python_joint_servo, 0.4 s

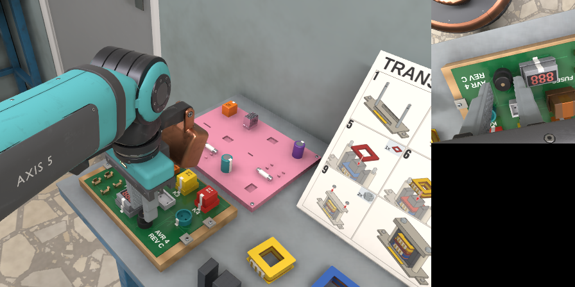R joints -23 -27 128 0 79 25, 353 123 61, 1 0 -100, 4 100 0, 26. Camera 116 -242 541, 57 52 -63, 70 -71 4
arm.servo_j([-0.397, -0.478, 2.229, 0.001, 1.382, 0.440])
arm.gripper.move(0.026)

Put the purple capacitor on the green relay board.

arm.servo_j([-0.314, -0.398, 2.148, 0.004, 1.383, 0.167])
